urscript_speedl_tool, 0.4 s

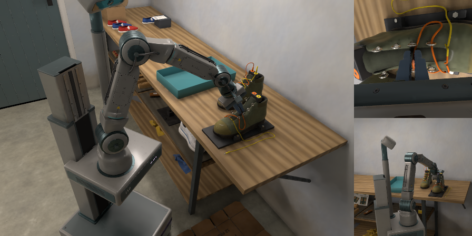R 308 693 937, 54 83 14, -74 55 -39, 5. Base. Camera 820, 2 62 78, 100 -4 0

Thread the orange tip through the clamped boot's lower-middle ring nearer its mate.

speedl(in_tool([-0.015, 0.000, 0.003, 0.00, -0.08, 0.00]), a=5)
rq_move(255)
set_base([0.000, 0.000, 0.000])
